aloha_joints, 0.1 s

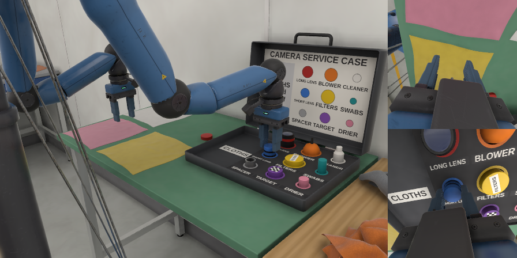R joints 11 19 80 0 -99 -12, 544 -308 60, 0 1 -100, 0 -100 -1, 35. L joints -8 -13 126 0 -113 98, 336 180 104, 0 0 -100, 100 0 0, 51. Torso joints 736. Base. Camera -256 -894 498, 61 71 -36, 74 -67 -6
[-0.134, -0.235, 2.202, 0.004, -1.969, 1.706, 0.54, 0.199, 0.335, 1.394, 0.006, -1.730, -0.203, 0.37, 0.736, 0.000, 0.000, 0.000]

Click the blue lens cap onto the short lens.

[-0.136, -0.229, 2.197, 0.003, -1.971, 1.708, 0.54, 0.200, 0.340, 1.360, 0.007, -1.703, -0.204, 0.00, 0.736, 0.000, 0.000, 0.000]
